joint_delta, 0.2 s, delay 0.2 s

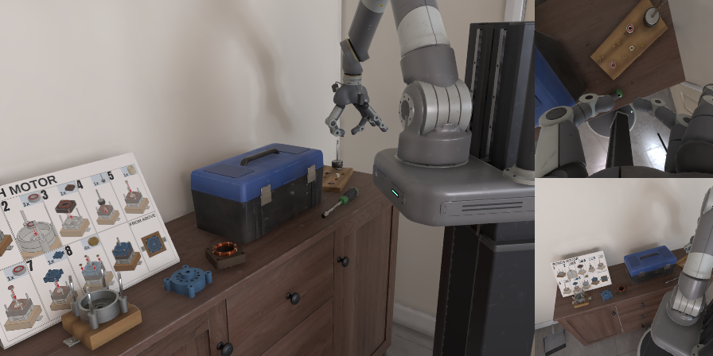R joints 87 28 0 104 -11 47 61, 94 -575 205, 2 -14 -99, -95 -32 2, 28, tips 0 -27 158, 30 125 157, 0 24 160, -30 125 157. Torso joints 798. Base. Camera 473 915 555, -7 -95 -31, -100 8 -3

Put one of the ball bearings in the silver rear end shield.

R500495500499498506498499t500500500i500500500m500500500r500500500 T457 B500500500
